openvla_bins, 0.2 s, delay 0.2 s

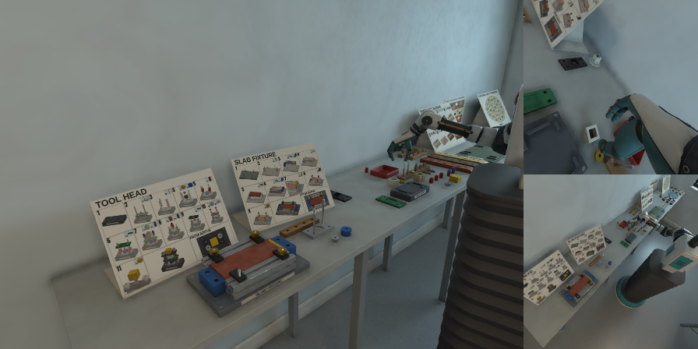R 659 -78 1605, 4 94 34, -90 -11 41, 41, tips 15 19 124, 23 74 125, 6 75 126, -10 40 66, -21 39 60. Base. Camera 664, -4 -94 -35

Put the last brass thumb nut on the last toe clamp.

141 144 148 128 109 123 108 128 128 128 128 128 128 128 128 128 128 128 128 128 128 128 128 128 128
